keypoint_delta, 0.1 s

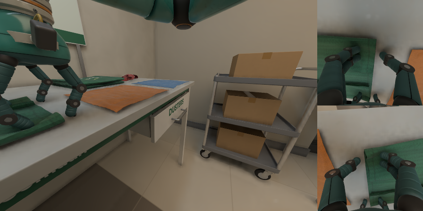R -200 81 177, -5 100 -7, -51 -9 -85, 45, tips 0 -32 145, 12 30 147, -12 30 147. L -368 81 277, -5 100 -7, 51 9 86, 44, tips 0 31 146, 12 -30 147, -12 -30 147. Base. Head -34 20. Camera 900, 0 34 94, 100 0 0

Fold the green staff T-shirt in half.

R500502499495500492503500506t500506499i500494499m500495499 L499501500498500495503500503t500498500i500503500m500503500 E500500
